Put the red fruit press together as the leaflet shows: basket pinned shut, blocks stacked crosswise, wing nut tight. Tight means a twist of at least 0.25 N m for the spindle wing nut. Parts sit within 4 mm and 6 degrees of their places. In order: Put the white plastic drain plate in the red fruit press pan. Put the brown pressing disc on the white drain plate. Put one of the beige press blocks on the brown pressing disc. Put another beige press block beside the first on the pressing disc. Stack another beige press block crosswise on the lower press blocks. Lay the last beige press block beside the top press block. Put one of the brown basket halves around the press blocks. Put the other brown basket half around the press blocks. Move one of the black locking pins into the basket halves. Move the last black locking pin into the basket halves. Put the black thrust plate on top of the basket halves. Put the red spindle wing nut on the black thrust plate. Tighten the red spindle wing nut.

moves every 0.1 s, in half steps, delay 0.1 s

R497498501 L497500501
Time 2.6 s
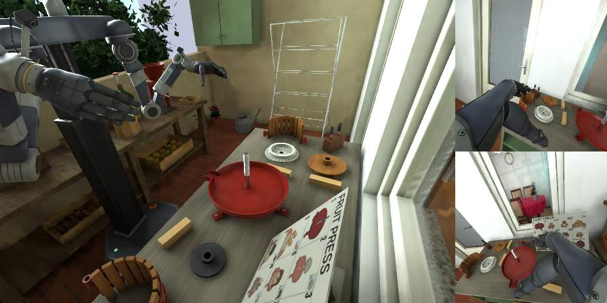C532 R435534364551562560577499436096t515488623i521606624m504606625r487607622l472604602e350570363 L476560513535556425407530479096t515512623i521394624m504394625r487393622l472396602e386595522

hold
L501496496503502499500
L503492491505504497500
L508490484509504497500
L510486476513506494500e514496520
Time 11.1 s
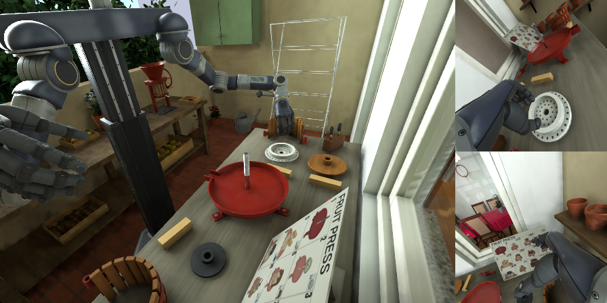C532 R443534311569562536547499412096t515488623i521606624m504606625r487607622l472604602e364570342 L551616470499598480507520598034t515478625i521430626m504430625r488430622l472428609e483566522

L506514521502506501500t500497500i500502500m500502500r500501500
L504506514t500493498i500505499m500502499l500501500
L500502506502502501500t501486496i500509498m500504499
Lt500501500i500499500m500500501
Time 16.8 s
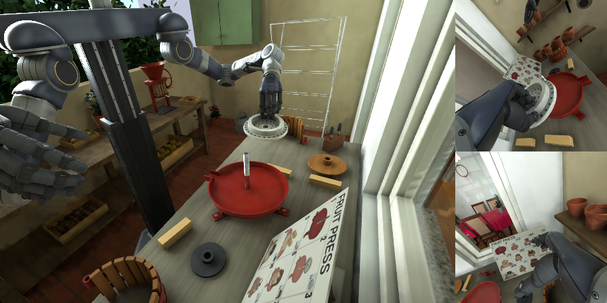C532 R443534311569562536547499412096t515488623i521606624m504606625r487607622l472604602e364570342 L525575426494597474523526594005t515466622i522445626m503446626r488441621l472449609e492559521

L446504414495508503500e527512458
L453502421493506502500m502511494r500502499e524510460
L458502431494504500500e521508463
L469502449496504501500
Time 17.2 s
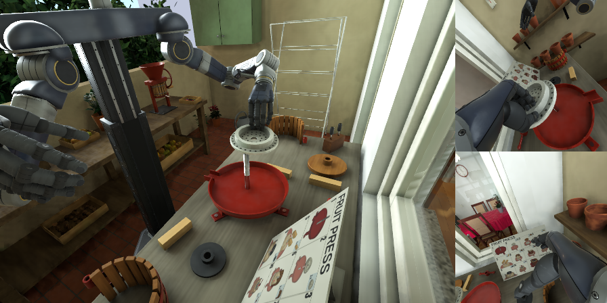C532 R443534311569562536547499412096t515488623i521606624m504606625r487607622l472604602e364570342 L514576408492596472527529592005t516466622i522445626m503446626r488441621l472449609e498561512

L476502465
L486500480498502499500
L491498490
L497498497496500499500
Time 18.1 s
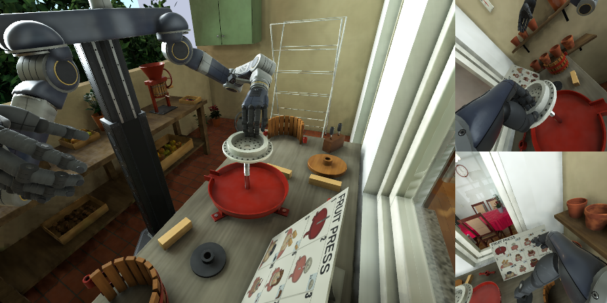C532 R443534311569562536547499412096t515488623i521606624m504606625r487607622l472604602e364570342 L510577400491595470529531591005t516466622i522445626m504446626r487441621l472449609e501562507

L489518507487500494500
L490520505490500492500t502477490i498521489
L492518504493500496500
L495518503
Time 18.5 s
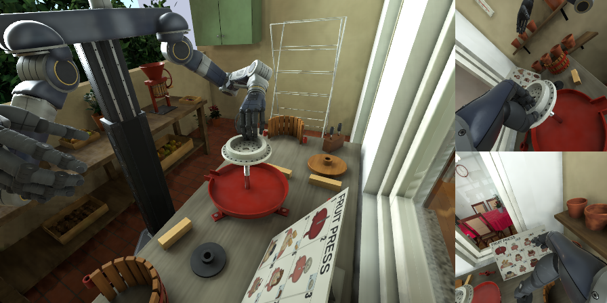C532 R443534311569562536547499412096t515488623i521606624m504606625r487607622l472604602e364570342 L508582400495593464531535588005t515466622i521445625m504446626r487441620l472449609e494568508

L497516501
L499522502e496504501
L499530502
L499544502
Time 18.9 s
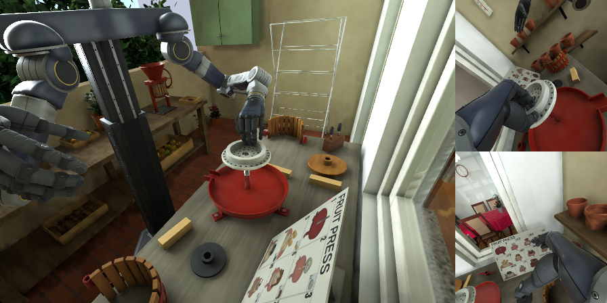C532 R443534311569562536547499412096t515488623i521606624m504606625r487607622l472604602e364570342 L508587400495593464530536588005t515466622i521445625m504446626r487441620l472449609e492570509

L497558503
L497564501
L499566502e475522494
L499566502e477518494
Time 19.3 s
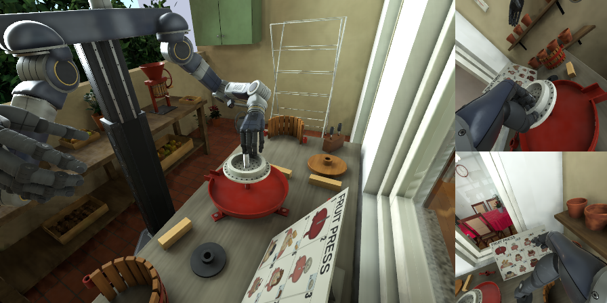C532 R443534311569562536547499412096t515488623i521606624m504606625r487607622l472604602e364570342 L508599400495593464530536588005t515466622i521445625m504446626r487441620l472449609e487575508

L497564503e477518492
L497556503
L499546502
L499534502
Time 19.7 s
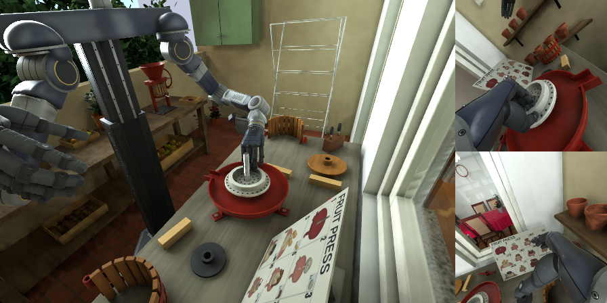C532 R443534311569562536547499412096t515488623i521606624m504606625r487607622l472604602e364570342 L508614400495593464530536588005t515466622i521445625m504446626r487441620l472449609e481580506

L497524501
L497514501
L499508502
L499504502
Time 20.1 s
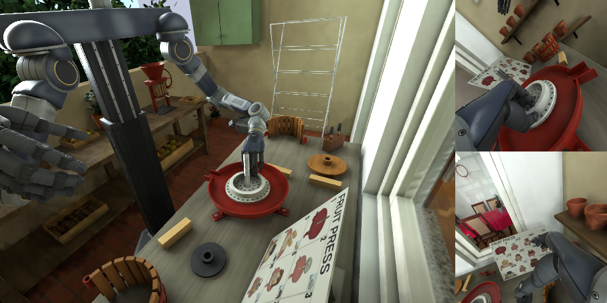C532 R443534311569562536547499412096t515488623i521606624m504606625r487607622l472604602e364570342 L508618400495593464530536588005t516466622i521445625m504446626r487441620l472449609e480581505

Lt501477491i499521490m501512493r501501500
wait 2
L499504502500500500500t500488497i500511496m500506497r500501500
Lt500501500i500501500m499500500r499500500
Lt500502500i500499500m500499500r499499500l500498500
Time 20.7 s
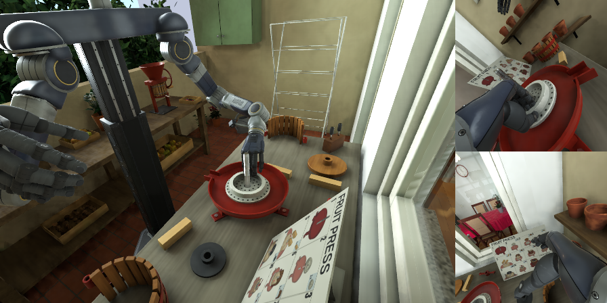C532 R443534311569562536547499412096t515488623i521606624m504606625r487607622l472604602e364570342 L508618400496593464530536588006t515466622i521444626m504445626r488441621l472449609e480581505

Lt500503500i500498500m500498500r500497500l500497500
Lt500504500i500497499m501497499r500496500l500495500
Lt500510501i500490499m500488499r500491500l500488500
Lt500513502l500485500
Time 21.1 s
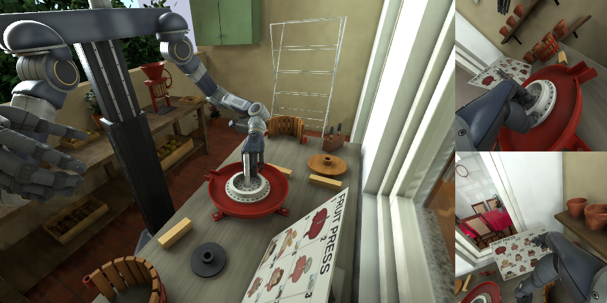C532 R443534311569562536547499412096t515488623i521606624m504606625r487607622l472604602e364570342 L508618400496593464530536588010t516467621i521441625m504442626r488437621l472445609e480581505

Lt499515503r500497501l500489500
Lt499515504i500498500m500498500l500493500
Lt499516504
L501506504t500517504
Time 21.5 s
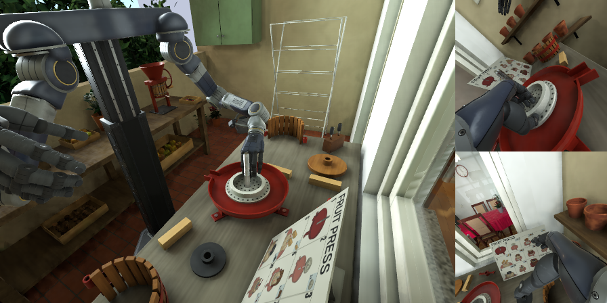C532 R442534311569562536547499412096t515488623i521606624m504606625r487607622l472604602e364570342 L508617400495593464530536588023t515471622i521432625m504432625r488432622l472431609e480581505

Lt500518503
Lt500519502
L503508505t500520502
Lt500520502
Lt500520502
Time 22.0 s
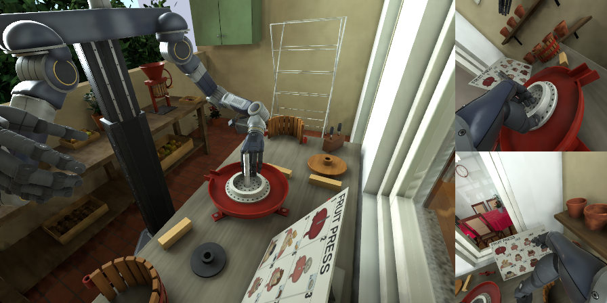C532 R442534311569562536547499412096t515488623i521606624m504606625r487607622l472604602e364570342 L508617400495593464530536588026t515473624i521432625m504432625r488432622l472430609e480581505

L500502506t500520501
L502488507t500520501
L503470511t500517500
L501446522t500491500e512482521
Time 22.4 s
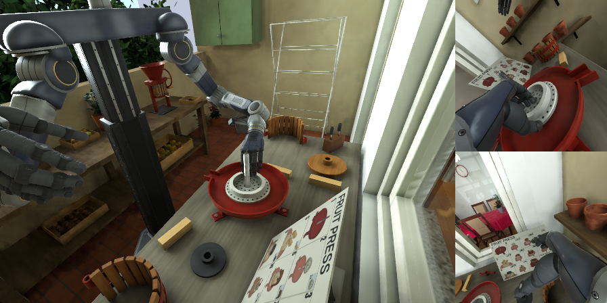C532 R443534311569562536547499412096t515488623i521606624m504606625r487607622l472604602e364570342 L508615400495593464530535588045t515492626i521432625m504432625r488432622l472430609e481580506

L502430526t500482499e516476527
L501420523t500483499e522472522
L501418515
L500428506
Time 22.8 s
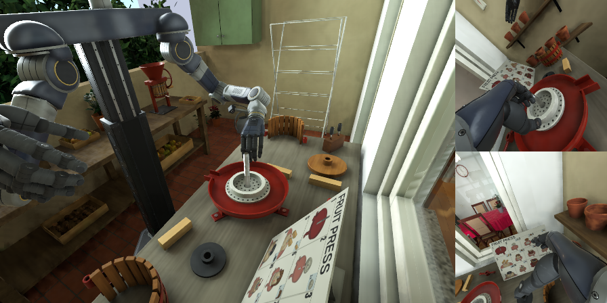C532 R443534311569562536547499412096t515488623i521606624m504606625r487607622l472604602e364570342 L509599405496593464530536588029t515476625i521432625m504432625r488432622l472430609e485574511

L499444502t500498500
L497458501
L497472501
L497484501
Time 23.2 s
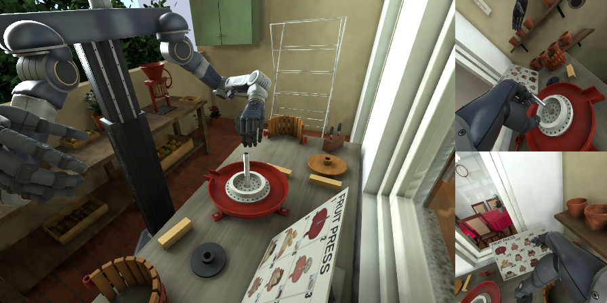C532 R443534311569562536547499412096t515488623i521606624m504606625r487607622l472604602e364570342 L509588405495593464530536588027t515474625i521432625m504432625r488432622l472430609e489571511

L499490502
hold
hold
hold
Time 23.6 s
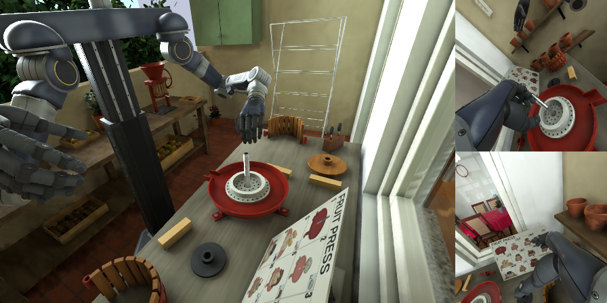C532 R443534311569562536547499412096t515488623i521606624m504606625r487607622l472604602e364570342 L509586405495593464530536588026t515474625i521432625m504432625r488432622l472430609e489571511

Lt500501500i500498501
Lt499509501i501489502m500494501r500505497l500501500
Lt499523501i502478502m501482502r501519485l503514495
Lt500532499i503468499m502470501r502528464l507528480
Lt501529497m502469499r502520455l506528462
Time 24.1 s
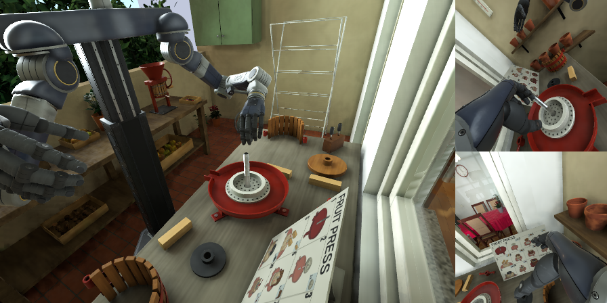C532 R443534311569562536547499412096t515488623i521606624m504606625r487607622l472604602e364570342 L509587405495593464530536588068t514495626i523409628m505414628r489453604l475447602e489571511

Li501485497r501507463l504514458
Lm501491498l501503473
Lr500499495l500499489
Lr500500498
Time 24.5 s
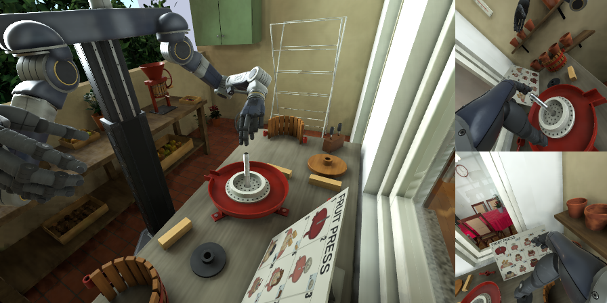C532 R443534311569562536547499412096t515488623i521606624m504606625r487607622l472604602e364570342 L509587405495593464530536588096t515512623i524396625m506394625r490460566l479461560e489571511

Ll500500499
Lr500500499l500500499
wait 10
L511498506501490503500t500496501i500501500
L523498508501480504500t500495502i500503501m500504500e494496511
L532498511503470505500t500492502i500501500m500502500
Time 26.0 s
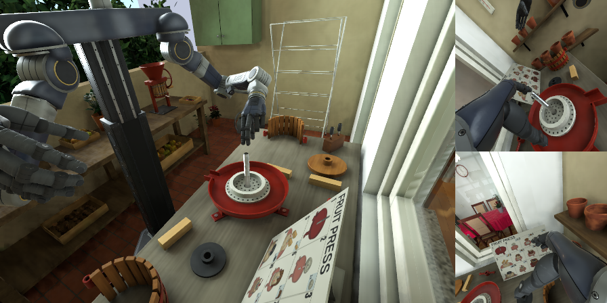C532 R443534311569562536547499412096t515488623i521606624m504606625r487607622l472604602e364570342 L511586406496593464525536590096t515510623i523398626m506394625r490460566l479461560e489571512

L539498515504466508500t500488503i500501501m500504501r500499498l500500498
L541498516502464507500t500498500i500499499m500501500r500499500l501500500
L542498514502462507500t500494501i500501500m500505500r500500499l500500499
L540498513504462508500t500504498i500500499m500502499r500500501l500500501
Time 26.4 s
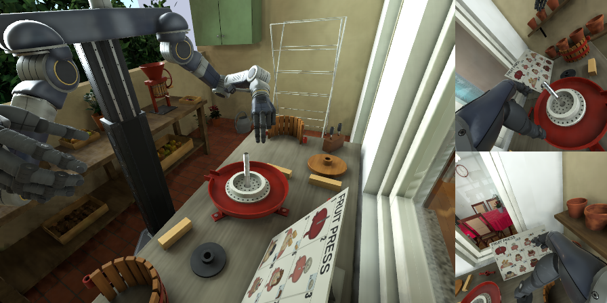C532 R443534311569562536547499412096t515488623i521606624m504606625r487607622l472604602e364570342 L521586409500594466496534594087t515502625i523400626m506399625r490460565l479461559e486571515

L542498514504464508500t500498500i500502500m500502500
L542498514502464507500t500489501i500507501m500506501r500499498l501499498
L542498514502464507500t499500500i501500500m500502500r500500501l501500500e501498503
L540498513502464507500t500497500i500502500m500503500r500500499l500500499e502500501
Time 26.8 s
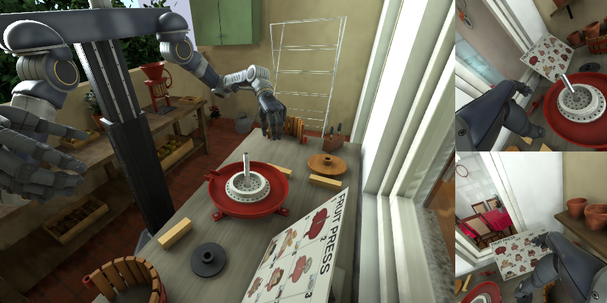C532 R443534311569562536547499412096t515488623i521606624m504606625r487607622l472604602e364570342 L529586411503595468472531591077t515496626i523405626m506403626r490459565l479461558e485571515

L539498515500464506500t500506498i500499499r500500501l500500501e501504496
L540498513499462508500t500500499m500503500
L542498514499462508500t500491501i500504501m500507500r500500498l500500498
L542500514497464508500t500498500i500501500m500501500r500500501l500500501
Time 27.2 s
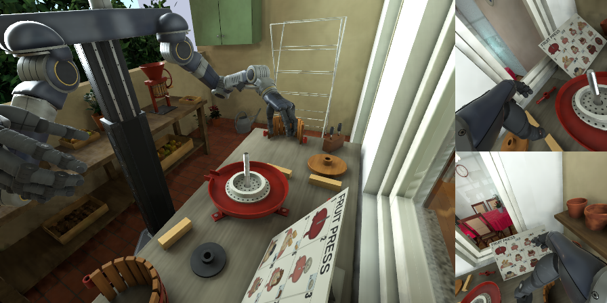C532 R443534311569562536547499412096t515488623i521606624m504606625r487607622l472604602e364570342 L538586414506595470446528579079t515499625i523404625m506406625r490459565l479461559e486571514

L541500516497464508500t500502500i500502500m500501500
L541498516498464506500t500502500i500499500m500501500r500500501l501500501
L540498513498464506500t500502500i500501500m500501500
L540500513496462507500t500498500m500501500
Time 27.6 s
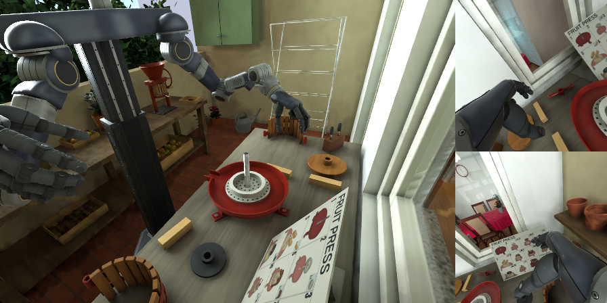C532 R443534311569562536547499412096t515488623i521606624m504606625r487607622l472604602e364570342 L548586417509595470425526561075t515497625i523406626m506409625r490460566l479461559e486574511

L542500514494462506500t500490500i500505500m500505500r500500498l500500498
L541500516494464504500t500500499i500503499m500501500r500500501l500500501e509504480
L539498515494464504500t500495500i500503500m500505500r500500499l500500499e513500481
L541500516494464504500t500504500m500499500r500500501l500500501
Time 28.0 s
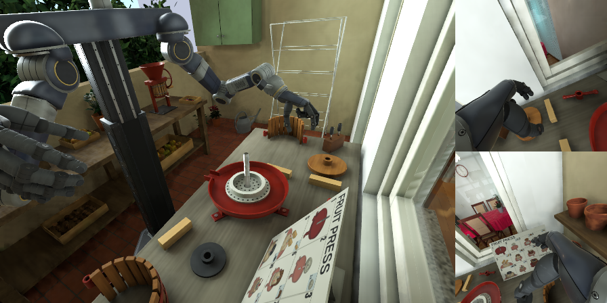C532 R443534311569562536547499412096t515488623i521606624m504606625r487607622l472604602e364570342 L557586420512594469410524537067t515493625i523411625m506411625r490460565l479461559e487576506

L540504513494464504500t500502500m500500499
L540510513494462504500t500498500i500503500m500501500r499500500
L540516513494464504500t500500499i500501499r500500501
L540524513492464504500t500497500i500501500m500503500r500500501
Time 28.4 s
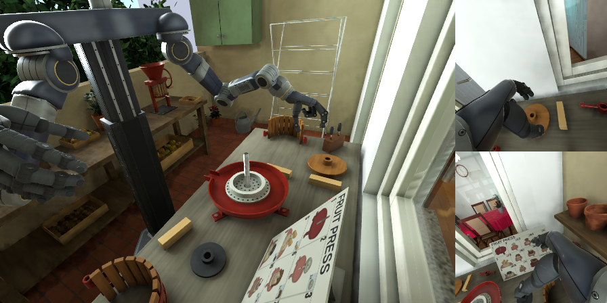C532 R443534311569562536547499412096t515488623i521606624m504606625r487607622l472604602e364570342 L568589423518593469402520506064t515492625i523413626m506413625r490460566l479461559e490577499

L539530515493464502500t500488499i500506500m500508499r500500497l500500498
L539538515493464502500t500498500i500502500m500501500r500500499l501500500e504506474
L540546513491464501500t500494500i500505500m500503500r500500499l500500499e506504475
L540554513492464499500t500505500i500499500m500497501r500500502l500500501e505506472
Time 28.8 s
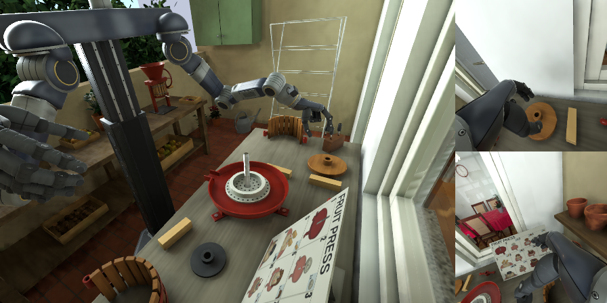C532 R443534311569562536547499412096t515488623i521606624m504606625r487607622l472604602e364570342 L576595425523592469403518482055t515487625i523416625m506417625r490460564l479461559e490578495

L540560513492464499500t500503500i500501500m500499500l500500501e505506468
L539560515492464499500m500499500e510502465
L537558515494464500500t500501500m500501500e514496465
L530548510494470500500
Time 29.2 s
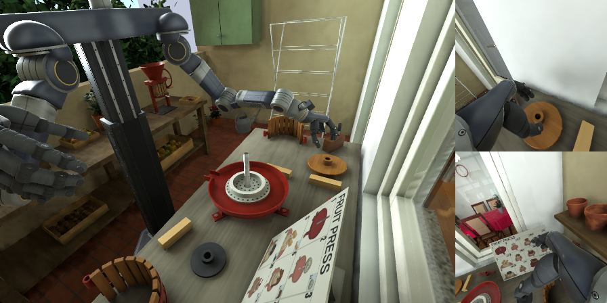C532 R443534311569562536547499412096t515488623i521606624m504606625r487607622l472604602e364570342 L585609428531591471412516456058t515489625i523417626m506416625r490460566l479461559e491579489

L523536508494478500500
L515522507496486499500
L507510504498492499500
L501504503500496500500
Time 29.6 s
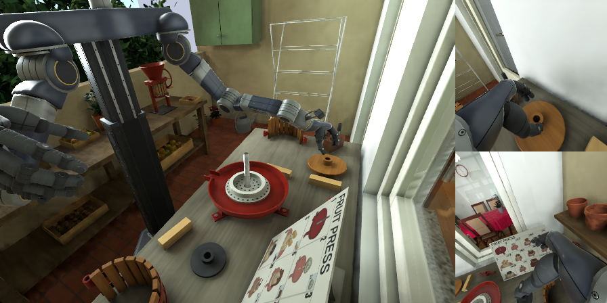C532 R443534311569562536547499412096t515488623i521606624m504606625r487607622l472604602e364570342 L591616429535590473420514442057t515489625i523417625m506417625r490460566l479461559e494578483

hold
hold
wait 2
L499514502
L499530502
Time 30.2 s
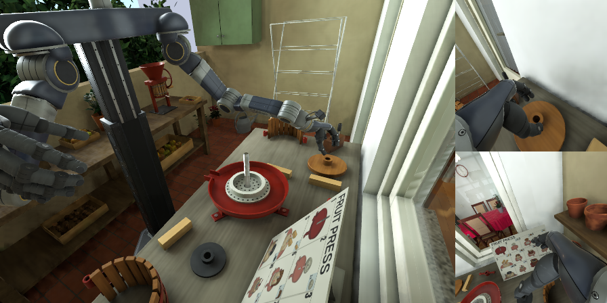C532 R443534311569562536547499412096t515488623i521606624m504606625r487607622l472604602e364570342 L591616429535590473420514442057t515489625i523417625m506417625r490460566l479461559e494578482

L497544501
L499548502
L499542502
L497532501
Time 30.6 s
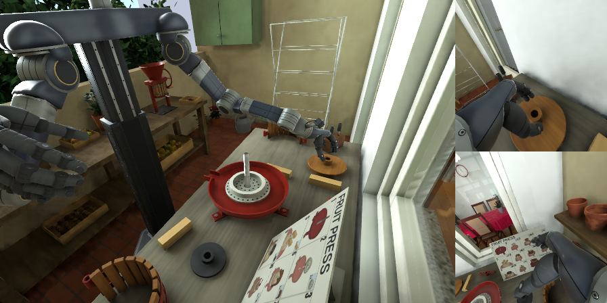C532 R443534311569562536547499412096t515488623i521606624m504606625r487607622l472604602e364570342 L591625429535590473420514442057t515489625i523417625m506417625r490460566l479461559e493579481

L497520501
L497510501
L499504502
hold
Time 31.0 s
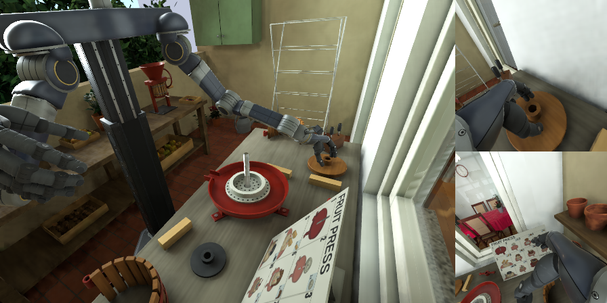C532 R443534311569562536547499412096t515488623i521606624m504606625r487607622l472604602e364570342 L591630429535590473420514442057t515489625i523417625m506417625r490460566l479461559e492580480

hold
Lt500496500i500504500m500504500
Lt500495500i500505500m500505500
Li500505500m500505500
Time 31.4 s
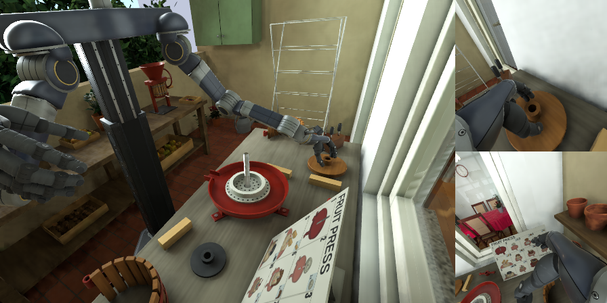C532 R443534311569562536547499412096t515488623i521606624m504606625r487607622l472604602e364570342 L591631429535590473420514442053t515488625i523419626m506419625r490460566l479461559e492580480

Lt500496500i500505500m500505500
Lt500496500i500505500m500505500
Lt500496500i500505500m500505500
Lt500496500i500505500m500505500
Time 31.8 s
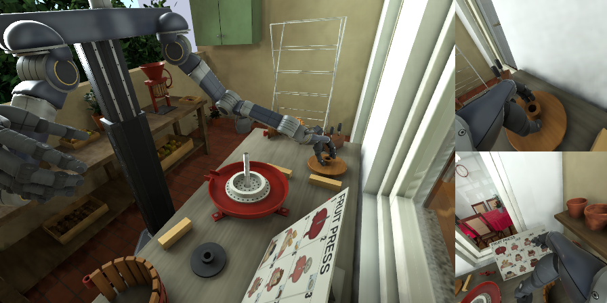C532 R443534311569562536547499412096t515488623i521606624m504606625r487607622l472604602e364570342 L591630429535590473420514442042t515482625i523426626m506426625r490460566l479461559e493580480

Lt500495500i500505500m500505500
Lt500495500i500505500m500505500
Lt500495500i500506500m500500499
Lt500496499i500503499m500503499
Lt501489497i499505498m500506498r500500498l500500498
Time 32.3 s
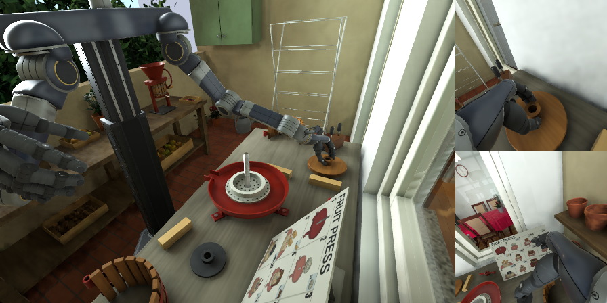C532 R443534311569562536547499412096t515488623i521606624m504606625r487607622l472604602e364570342 L591630429535590473420514442033t515478625i524431626m506429625r490460566l479461559e493580480

Lt501481495i499509497m500510497r500500497l501500497
L497498501t501480495i499510498m500510497r500500497
Li499510498m500511497r500500497l501499497
Lr500500497
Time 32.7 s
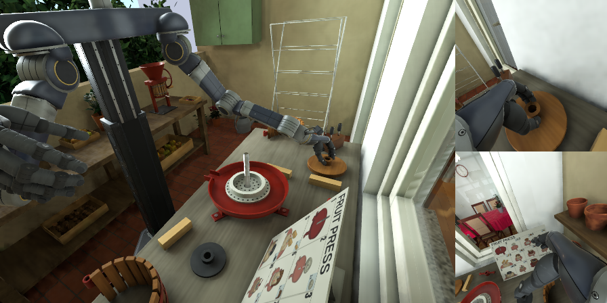C532 R443534311569562536547499412096t515488623i521606624m504606625r487607622l472604602e364570342 L591631429535590473420514442030t515477624i524432625m507431625r490460563l479460556e492580480

Lr500500497l500500498
Lt501480495r500500497l500500498
hold
L497496501r500499497l500499498
L497482501e506494506
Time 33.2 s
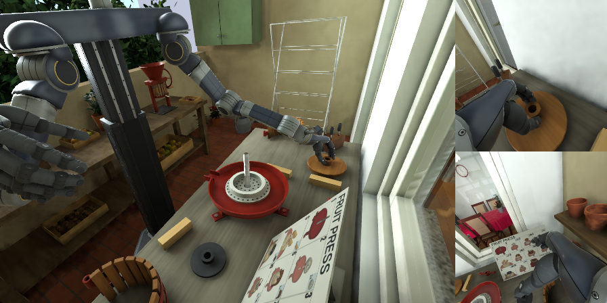C532 R443534311569562536547499412096t515488623i521606624m504606625r487607622l472604602e364570342 L591630429535590473420514442030t515477624i524432625m507431625r490460559l479460553e492580480

L496462501
L487440496500504500500m499510496r500499499l500499499
L475424492500510500500
L465414486500512500500
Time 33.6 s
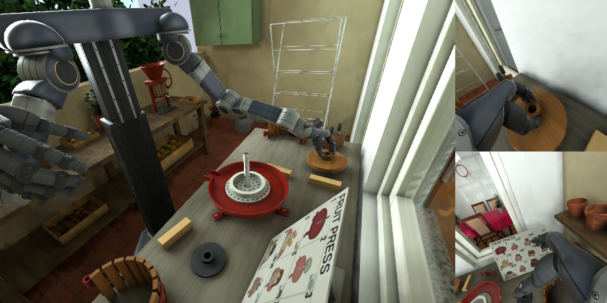C532 R443534311569562536547499412096t515488623i521606624m504606625r487607622l472604602e364570342 L589622429534590473419514443030t515477624i524432625m506431625r490459557l478459552e492580482

L458408482500514500500t503480495r499499499l500500499e498500518
L455406478500516500500e504494518
L456406479500516500500
L456408479500516500500
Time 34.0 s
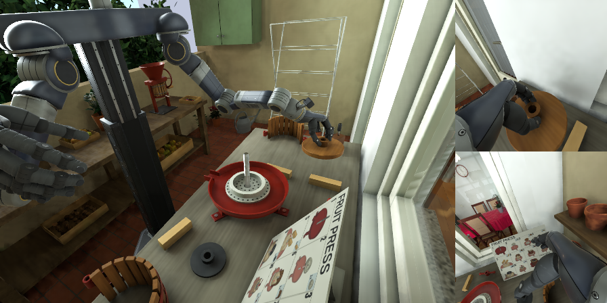C532 R443534311569562536547499412096t515488623i521606624m504606625r487607622l472604602e364570342 L579600424531590469413514453030t516477624i524432625m506432625r490458556l478458551e491580487

L453408478500518500500
L447412476499520502500e520484504
L442420472499522502500e521482505
L431432466500524500500e516488501
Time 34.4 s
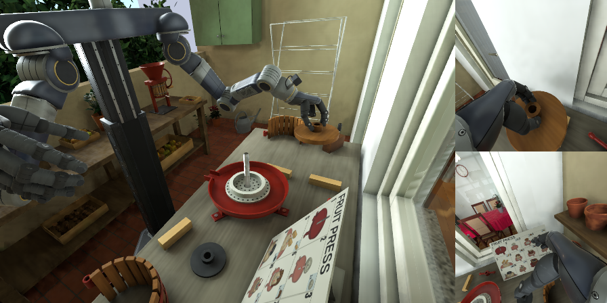C532 R443534311569562536547499412096t515488623i521606624m504606625r487607622l472604602e364570342 L569583419527590465407513465030t516477624i524432625m506432625r490458556l478458551e493578487

L422444461500528500500e509492499
L417462459499530502500e501498496
L413476458499532502500e495504496
L409490457500534500500t501480494m500509497r500499500e491510495
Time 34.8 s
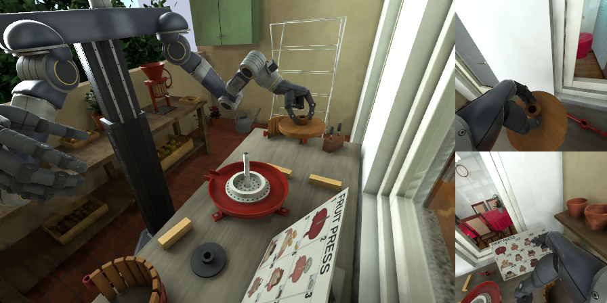C532 R443534311569562536547499412096t515488623i521606624m504606625r487607622l472604602e364570342 L549573409517590460402513488030t516477624i524432625m506432625r490458556l478458551e494577487

L407498456500534500500e489512494
L410500455499532502500e488512492
L410500455499532502500e489508490
L410502455500534500500e491508489
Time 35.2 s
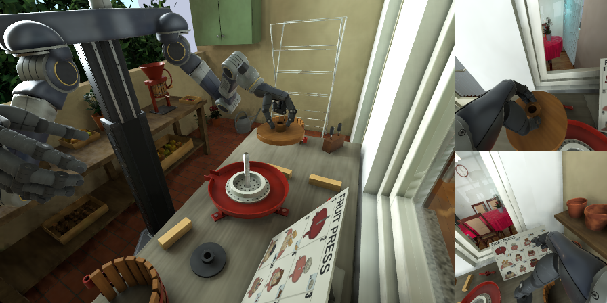C532 R443534311569562536547499412096t515488623i521606624m504606625r487607622l472604602e364570342 L532573400508590457401513509030t516477624i524432625m506431625r490457556l478458551e492579486

L411504457500534500500e496506488
L418502462499530502500e499504485
L429500466499526502500e501502485
L445500475499520502500e502500488
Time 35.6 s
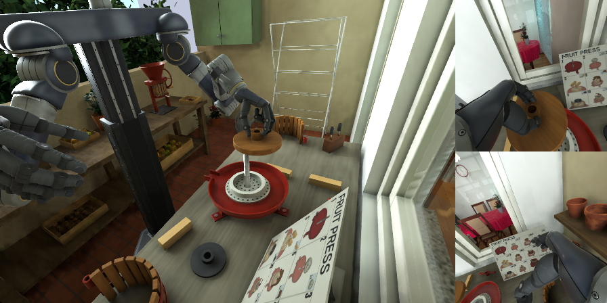C532 R443534311569562536547499412096t515488623i521606624m504606625r487607622l472604602e364570342 L513574391497590456406513532030t516477624i524432625m506431625r490457556l478458551e490581484

L463500483500514500500e503500491
L477498492500508500500e502500494
L486498497e503498497
L494498500500502500500
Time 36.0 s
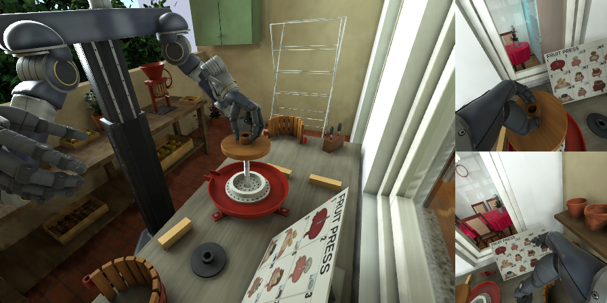C532 R443534311569562536547499412096t515488623i521606624m504606625r487607622l472604602e364570342 L505574387493590457409512540030t516477624i524432625m506431625r490457556l478458551e491581482

hold
hold
hold
hold
L501510503
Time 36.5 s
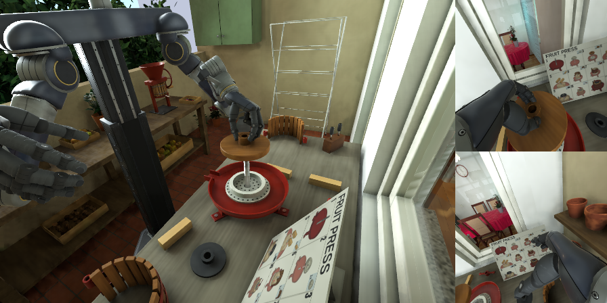C532 R443534311569562536547499412096t515488623i521606624m504606625r487607622l472604602e364570342 L505574387493590457410512541030t516477624i524432625m506431625r490457556l478458551e491581482

L501520503501500498500
L501522504501500496500
L499518504
L499514502
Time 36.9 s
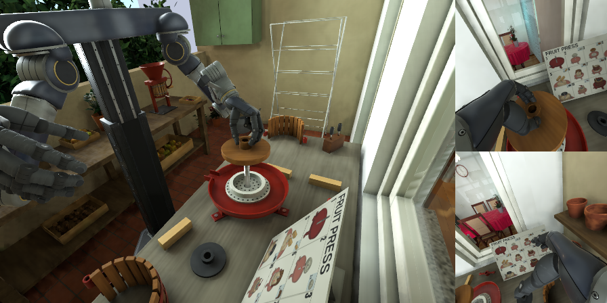C532 R443534311569562536547499412096t515488623i521606624m504606625r487607622l472604602e364570342 L506579387494590458410513541030t516477624i524432625m506431625r490457556l478458551e487583484

L499516502
L499522502
L499530504
L499542504e461518516
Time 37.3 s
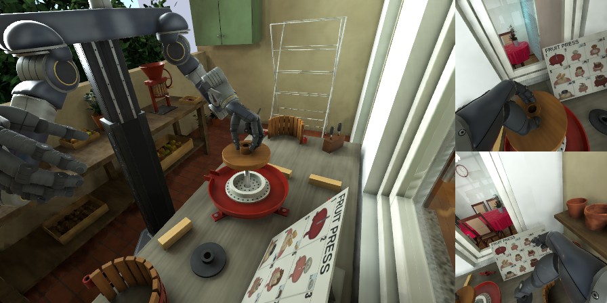C532 R443534311569562536547499412096t515488623i521606624m504606625r487607622l472604602e364570342 L506584387494591458410513541030t516477624i524432625m506431625r490457556l478458551e482586485

L499556504e451520521
L499562504e443520519
L499564504e444518515
L499558502e454514512
